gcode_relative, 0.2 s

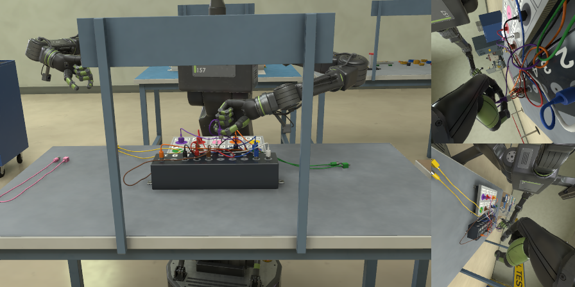R 396 -368 271, 65 57 -51, -65 76 1, 13, tips 15 27 124, 15 66 125, 6 43 74, -10 40 66, -22 39 59. L 488 102 163, 64 -62 -45, 70 72 0, 0, tips 18 -36 106, 19 -57 108, 6 -45 62, -10 -43 56, -22 -42 50. Base. Camera 1688 394 530, -92 -23 -31, -23 97 -2

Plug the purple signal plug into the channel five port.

T1 G91 G1 X0.0 Y0.0 Z0.0 A0.0 B0.0 C0.0 S12.8
T2 G91 G1 X0.0 Y0.0 Z0.0 A0.0 B0.0 C0.0 S0.0
T2 M100 (thumb) -1.9 8.2 7.0
T2 M100 (index) -2.0 -6.8 8.0
T2 M100 (middle) 0.0 -0.9 -1.5
T2 M100 (ring) 0.0 -1.0 -1.0
T2 M100 (little) -1.0 0.0 -1.0
